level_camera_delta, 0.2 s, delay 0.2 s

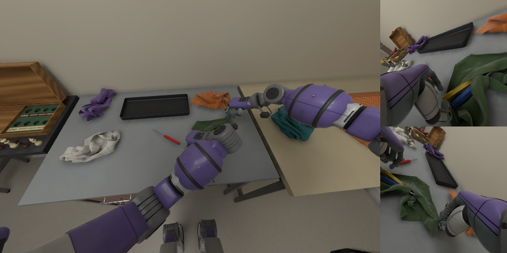R 205 494 407, -6 100 4, -84 -7 54, 0, tips 17 46 121, 23 56 126, 6 51 123, -10 43 56. L 30 521 257, 0 100 0, 82 0 -57, 13, tips 17 -27 106, 18 -67 108, 6 -43 74, -10 -40 66. Base. Head -5 55. Camera 1341, 0 82 57, 100 0 0

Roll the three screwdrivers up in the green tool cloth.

R500500500t501518491i497485494m499492496r500500500 L501514501500500500500t500500500i500500500m500500500r500500499
